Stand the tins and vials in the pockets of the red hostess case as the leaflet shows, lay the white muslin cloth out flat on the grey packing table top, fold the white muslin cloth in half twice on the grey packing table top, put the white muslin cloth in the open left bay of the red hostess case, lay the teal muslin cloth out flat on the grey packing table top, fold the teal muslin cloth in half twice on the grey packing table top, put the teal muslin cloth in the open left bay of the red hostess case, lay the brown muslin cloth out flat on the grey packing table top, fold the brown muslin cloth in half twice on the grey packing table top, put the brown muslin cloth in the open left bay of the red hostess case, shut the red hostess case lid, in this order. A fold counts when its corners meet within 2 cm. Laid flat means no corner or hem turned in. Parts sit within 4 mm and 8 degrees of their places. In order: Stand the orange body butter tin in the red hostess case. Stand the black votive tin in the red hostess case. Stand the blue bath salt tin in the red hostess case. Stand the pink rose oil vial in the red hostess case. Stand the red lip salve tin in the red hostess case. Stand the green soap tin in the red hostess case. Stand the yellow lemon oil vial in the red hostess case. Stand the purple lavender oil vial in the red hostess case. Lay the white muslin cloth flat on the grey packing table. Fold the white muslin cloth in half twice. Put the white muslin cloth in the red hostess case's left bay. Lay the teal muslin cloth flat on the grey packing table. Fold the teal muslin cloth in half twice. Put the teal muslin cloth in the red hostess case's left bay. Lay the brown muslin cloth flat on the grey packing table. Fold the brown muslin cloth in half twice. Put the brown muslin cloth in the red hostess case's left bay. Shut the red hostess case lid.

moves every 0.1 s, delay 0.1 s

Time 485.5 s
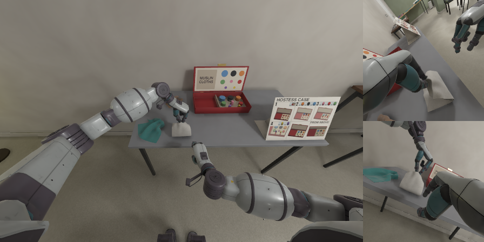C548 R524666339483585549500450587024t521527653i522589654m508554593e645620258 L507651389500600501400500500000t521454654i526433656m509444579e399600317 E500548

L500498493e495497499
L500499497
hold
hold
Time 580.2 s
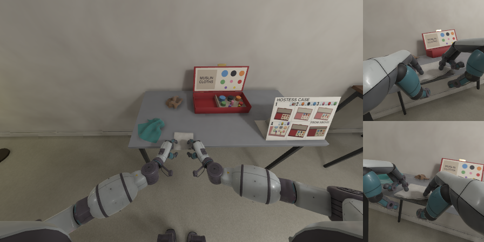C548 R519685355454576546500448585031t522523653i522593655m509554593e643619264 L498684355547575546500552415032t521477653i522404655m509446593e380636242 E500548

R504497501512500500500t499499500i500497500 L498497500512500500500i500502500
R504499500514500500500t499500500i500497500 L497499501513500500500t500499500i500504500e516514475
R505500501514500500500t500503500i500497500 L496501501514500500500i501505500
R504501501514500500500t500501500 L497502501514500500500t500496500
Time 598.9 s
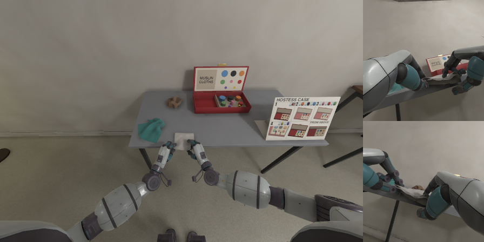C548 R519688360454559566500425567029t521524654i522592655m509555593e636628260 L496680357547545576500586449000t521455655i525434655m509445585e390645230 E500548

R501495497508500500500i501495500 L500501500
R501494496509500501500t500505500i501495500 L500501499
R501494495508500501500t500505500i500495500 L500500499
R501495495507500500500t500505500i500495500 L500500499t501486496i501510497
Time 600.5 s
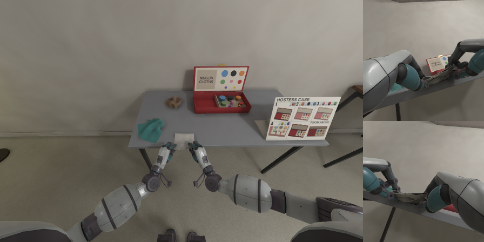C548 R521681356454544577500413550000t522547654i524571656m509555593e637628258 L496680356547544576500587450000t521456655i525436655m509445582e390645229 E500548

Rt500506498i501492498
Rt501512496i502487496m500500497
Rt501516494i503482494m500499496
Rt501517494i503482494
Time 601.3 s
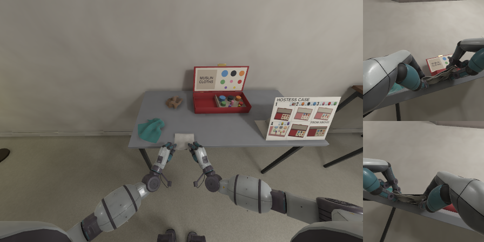C548 R521681356454544577500413550000t522546654i524568656m509554587e637628258 L496680356547544576500587450000t521456655i525436655m509445582e390645229 E500548

R500499500m500500496 L500499500
R500496501m500500496 L500496500
R500492501499500500500m500500496 L500493501499500500500
R500488502497500500500m500501497 L500489502497500500500
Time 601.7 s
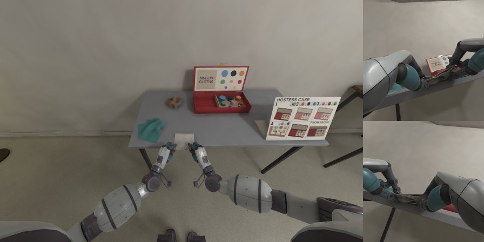C548 R521680356454544577500413550000t522547654i524568656m509554582e637627258 L496679356547544576500587450000t521456655i525436655m509445582e390644229 E500548

R500484504496500500500 L501485504495500500500
R501480507495500500500m500501499 L500482505494500500500e509505485
R502480508493500500500 L500481507493500500500e514508482
R501482508492500500500 L500483508492499500500e517509484
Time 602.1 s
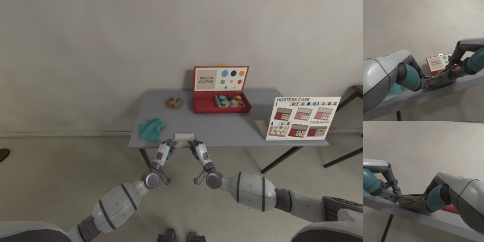C548 R521674358454548574500416555000t522547654i524568656m509555579e640624258 L496673358548549573500583444000t521456655i525436655m509445582e392645225 E500548

R500485508492500500500 L499485509493499500500t501484496e514507490
R501487508494500500500 L499489507494500500500t501483496i502510497m500499499e505502499
R500492506495500500500 L499492506495500500500t501484496i501508497m500499498e497499507
R500495503496500500500 L499495505497500500500t501485496m500500499
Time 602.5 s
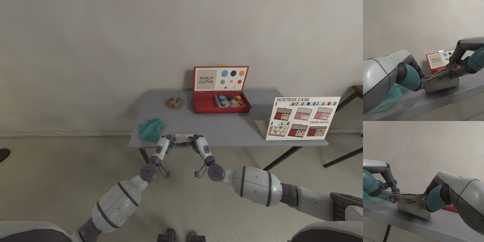C548 R521668362453556569500423563000t521547655i524568656m509555579e643620260 L496667361547556568500577436000t521456655i525436655m509445582e396648221 E500548

R500497502497500500500 L500497504498500500500
R501497502 Lm500501501
Lm500500501
hold
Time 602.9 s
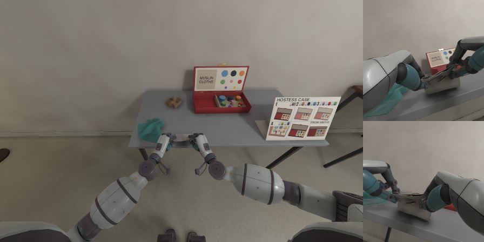C548 R521666362453559566500426567000t521547655i524568656m509555579e644619261 L496666362547559566500575433000t521456656i525436655m509445581e394647224 E500548

hold
hold
hold
L500499500
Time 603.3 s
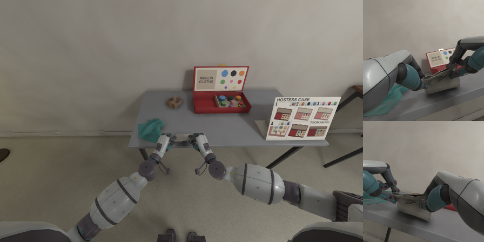C548 R522666362453559566500426567000t521547655i524568656m509555579e644619261 L496666362547559566500575433000t521456656i525436655m509445582e394647224 E500548

R500496502499500499500 L500495502498500500500
R500490504497500499500 L500490504497500501500
R500484506495501499500 L500483507495499501500t501484496
R501480507493501499500e507486511 L500480508494499501500
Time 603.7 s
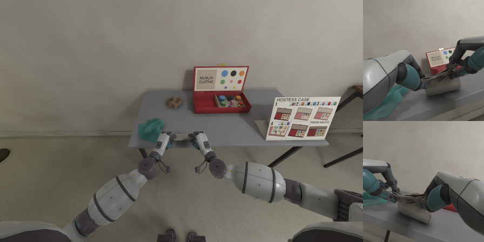C548 R522663363454561564500427569000t521546655i524568656m509555579e645618262 L496663364547561564500573431000t521457656i525436655m509445582e390645229 E500548

R501474508492501499500e508481515 L501474508492499501500t501483495i501509497m500500499
R501470509492501499500e508479517 L501471508491499502500t502482495i502510497m500500498
R501469508492501498500e508478518 L501469508491499502500t502481494i502511496
R501470507491501498500e507478519 L502470507491499502500t502479494i502513496
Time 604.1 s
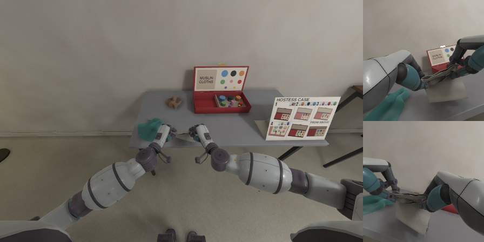C548 R522654367456567559501434575000t521546655i524568656m509555579e648611267 L496653367545567559501566425000t521456656i525436655m509445581e380636245 E500548

R501469507491502498500e506477520 L502468507491499502500t502479494i502515495m500499499
R502469506492502497500 L502468507492499503500t502479494
R501473505493501497500 L502473505493499502500
R501478503494501498500 L502478503494500502500e496486524
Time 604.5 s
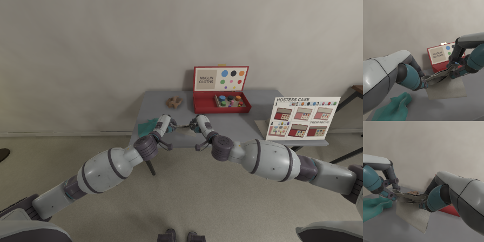C548 R522640369460576551500445583000t521546655i524568656m509555579e650602275 L497639370541576550500555416000t520455655i525435655m509444579e376628260 E500548

R501483502496501499500 L501483502496500502500t502481494i502514495e497489519
R501488501497500499500 L501487502497500501500t502482495i502513496e499493513
R500495501 Lt502484495i502512496m500500499e500497506
R500497501 L500497501t502486496i502510497m500501500
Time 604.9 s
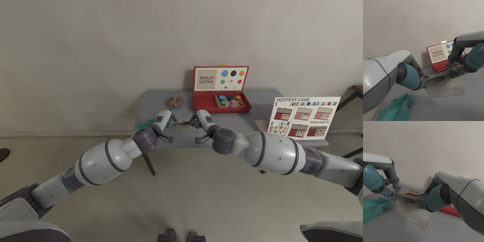C548 R523634370461580546500450587000t521546655i524568656m509555579e651597279 L497633370540580546500550413000t520455655i525435655m509444579e375623268 E500548

Lm500501501
Lm500501502
Li501509497m500500502
hold
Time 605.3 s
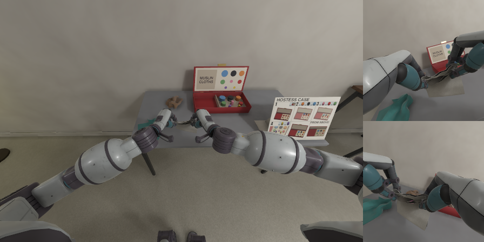C548 R523633370461580546500450587000t521546655i524568656m509555579e651596280 L497633371540580546500550413000t521455655i526435655m509445580e375623268 E500548

Lm500500501
B501499500
B505494500
L500500500 B512488500
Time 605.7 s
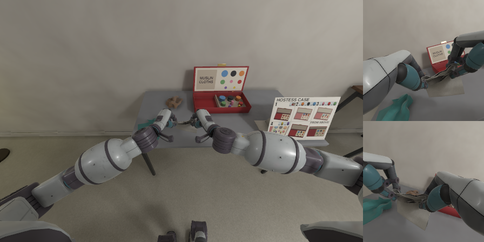C548 R523633370461580546500450587000t521546655i524568656m509555579e652596280 L497633371540580546500550413000t520456655i525436655m509445581e375623268 E500548

B518481500
B524475500
B528471500
B531468499
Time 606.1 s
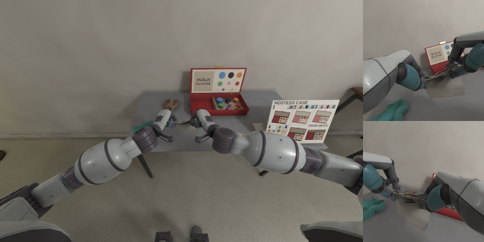C548 R523633370461580546500450586000t521546655i524568656m509555579e650596278 L497633371540580546500550413000t520456655i525436655m509445581e373623267 E500548

B533466499
B534465500
R501500500 B533466500
B530469500
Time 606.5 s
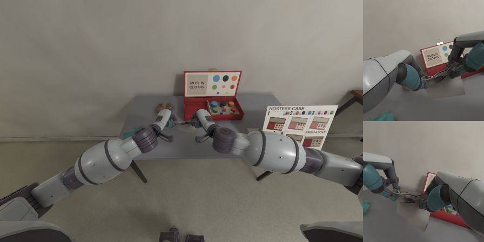C548 R523633370461580546500450587000t521546655i524568656m509555579e650596278 L497633371540580546500550413000t520456655i525436655m509445581e373623266 E500548

B526473500
B521478500
B515484500
B509490500
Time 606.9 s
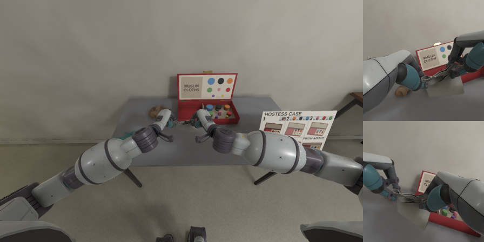C548 R523634370461580546500450587000t521546655i524568656m509555579e651596279 L497633370540580545499550413000t520456655i525436655m509445581e374623268 E500548

hold
hold
hold
hold
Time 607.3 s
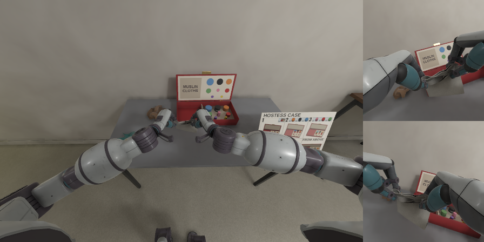C548 R523633370461580546500450587000t521546655i524568656m509555579e652596280 L497633371540580546500550413000t520456655i525436655m509445581e375623268 E500548

hold
hold
hold
hold
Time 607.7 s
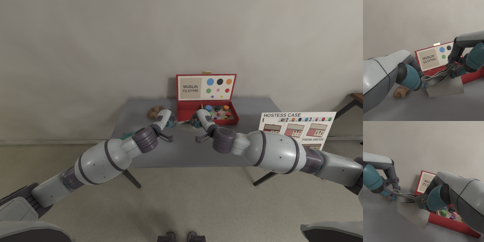C548 R523633370461580546500450587000t521546655i524568656m509555579e651596280 L497633370540580546500550413000t520456655i525436655m509445581e375623268 E500548

hold
hold
hold
hold
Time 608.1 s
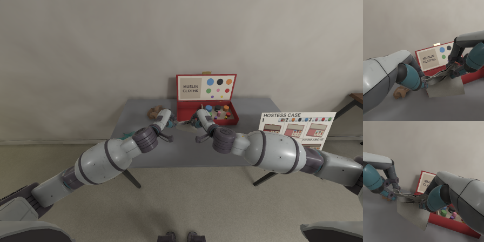C548 R523633370461580546500450587000t521546655i524568656m509555579e652596280 L497633371540580546500550413000t520456655i525435655m509445581e375623268 E500548

hold
R502499505 L502499505500500501500
R504498511 L504498511500499502500
R506498518 L507498518500498503500
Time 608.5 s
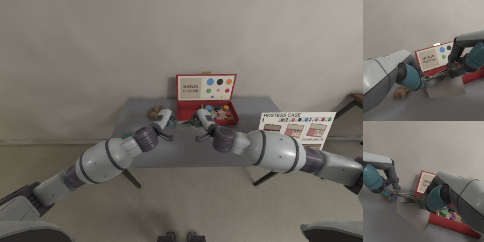C548 R523633371461580546500450586000t521546655i524568656m509555579e652596280 L498633371539580546499550413000t520456655i525436655m509445581e375623269 E500548

R509499524500500501500 L509498523500498503500
R510498530e500492508 L511497529500498503500e519501526
R511498534 L512497533500498504500e521500529
R510498536 L511498535500498503500e521500527
